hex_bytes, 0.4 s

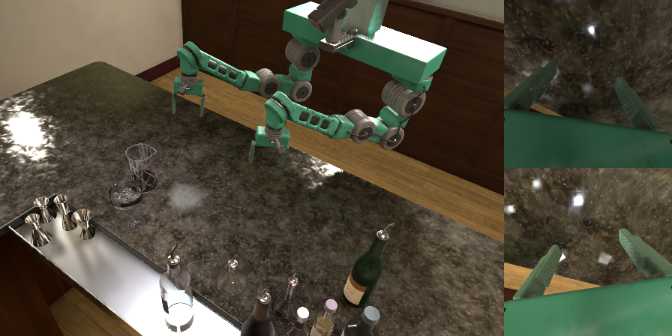R -205 900 1373, -6 99 -9, -100 -6 -4, 104. L 116 901 1082, -8 99 7, -100 -8 -4, 104. Base. Camera 954, 5 66 75, 100 -7 0

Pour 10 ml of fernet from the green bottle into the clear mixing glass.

8008008008008008000008008008008008008000008BF47B7B3
